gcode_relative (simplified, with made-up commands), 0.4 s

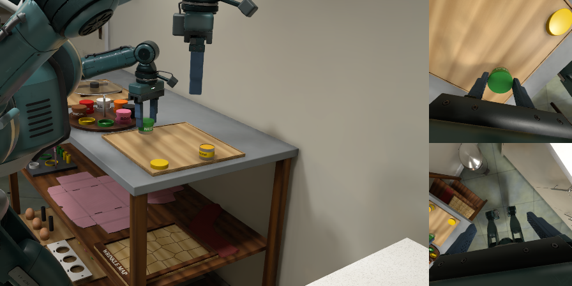R 413 -55 1169, 0 0 -100, 0 -100 0, 110. L 264 492 905, 0 0 -100, -56 -83 0, 51. Base. Camera 420 -917 1368, 4 94 -35, 100 -2 6

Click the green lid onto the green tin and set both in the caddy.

T2 G91 G1 X-65.8 Y64.6 Z9.8 A0.0 B-0.2 C9.6 S39.5
